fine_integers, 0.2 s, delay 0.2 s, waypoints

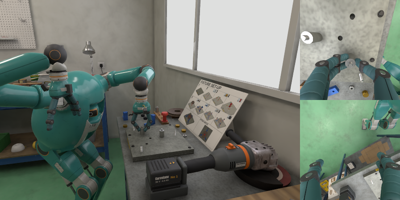R 257 -400 207, 0 0 -100, 0 100 0, 126, tips 0 -75 146, 12 74 147, -12 74 147. L 467 -98 60, 2 0 -100, -88 -47 -1, 13, tips 0 19 144, 12 -11 146, -12 -12 146. Base. Camera 747 -957 455, -26 93 -26, 96 26 -1
25723,-39957,20689,21,-31410,1,12610,0,-7487,14559,1151,7362,14675,-1152,7362,14674,46712,-9779,5972,-26835,16186,-234,1303,0,1866,14447,1151,-1107,14580,-1151,-1187,14585,0,0,0

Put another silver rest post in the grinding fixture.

25713,-39949,20695,21,-31412,2,12610,0,-7487,14560,1152,7360,14675,-1151,7360,14675,46713,-9779,5472,-26835,16186,-240,17,0,-385,13451,1152,788,13684,-1151,493,13783,-3,36,1
